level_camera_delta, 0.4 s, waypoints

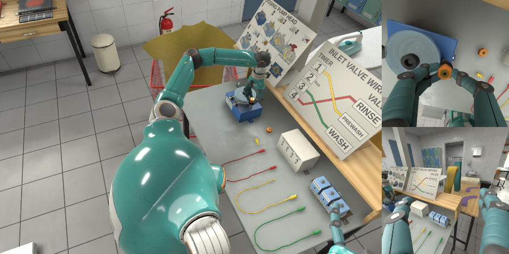R 404 623 221, 66 7 74, 75 -4 -66, 126, tips 0 -75 146, 12 74 147, -12 74 147. L 298 911 957, 0 100 1, 55 1 -84, 18, tips 0 18 145, 12 -18 146, -12 -16 146. Base. Camera 1050, -1 76 65, 100 1 0

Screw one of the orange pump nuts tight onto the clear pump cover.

R500500500 L500500499500603501485t500483492i500515495m500513495 B500500500
